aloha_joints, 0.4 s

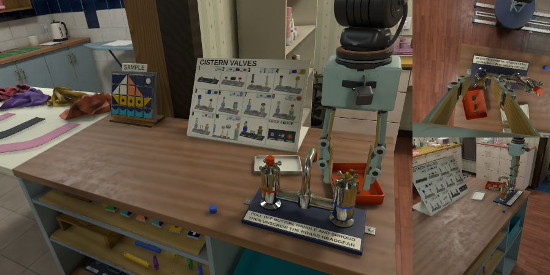R joints 24 42 102 0 36 -24, 745 -312 1003, 0 0 -100, 0 100 0, 63. Torso joints 220. Camera 141 -331 1399, 77 45 -46, 46 -88 -10
[0.412, 0.739, 1.782, 0.001, 0.622, -0.414, 0.36, 0.220]

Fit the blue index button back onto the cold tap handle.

[0.408, 0.680, 1.767, 0.001, 0.697, -0.410, 0.21, 0.220]
